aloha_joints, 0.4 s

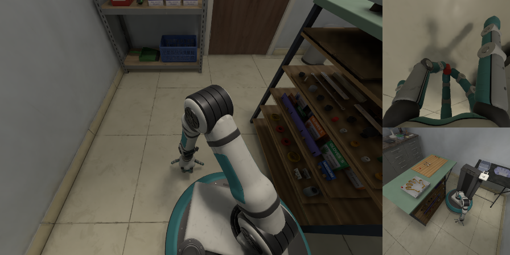R joints -47 47 122 12 15 -155, 315 288 65, -8 -1 -100, -98 -17 8, 12, tips 0 -14 146, 100 -32 140, 8 13 146, -7 10 146, -102 -33 138. Torso joints 28. Base. Head 12 54. Camera 12 202 964, 57 11 -81, 20 -98 0
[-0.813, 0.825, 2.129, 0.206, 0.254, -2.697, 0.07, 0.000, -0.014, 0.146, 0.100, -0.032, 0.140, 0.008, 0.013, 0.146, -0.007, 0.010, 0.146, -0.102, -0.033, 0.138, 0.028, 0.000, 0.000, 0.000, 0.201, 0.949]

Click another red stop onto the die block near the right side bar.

[-0.834, 0.651, 2.165, 0.049, 0.363, -2.766, 0.00, 0.000, 0.001, 0.137, 0.098, -0.032, 0.141, 0.001, -0.001, 0.138, 0.000, 0.000, 0.139, -0.091, -0.030, 0.144, 0.028, 0.000, 0.000, 0.000, 0.202, 0.949]
